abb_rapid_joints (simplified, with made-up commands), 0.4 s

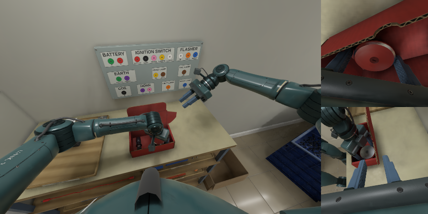R joints 85 45 -91 74 137 -72 -81, 525 -151 208, -13 75 -64, 99 17 0, 34. L joints 66 15 -92 92 54 -74 52, 451 -23 22, 23 -11 -97, 48 88 1, 86. Torso joints 477. Base. Camera 113 -6 553, 75 -6 -66, -7 -100 0
T_ROB_R: MoveAbsJ [84.8,45.4,-90.8,74.4,137.1,-71.7,-81.2], v10, fine, tool0;
T_ROB_R: g_MoveTo 34.4;
T_ROB_L: MoveAbsJ [65.6,14.6,-91.5,91.7,53.7,-74.5,52.5], v10, fine, tool0;
T_ROB_L: g_MoveTo 85.6;
Set_torso [477.3];
Set_base [0.0,0.0,0.0];

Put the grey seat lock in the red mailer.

T_ROB_R: MoveAbsJ [84.7,45.4,-90.8,74.5,137.1,-71.6,-81.2], v10, fine, tool0;
T_ROB_L: MoveAbsJ [68.9,16.3,-89.1,97.3,56.8,-79.3,53.9], v150, fine, tool0;
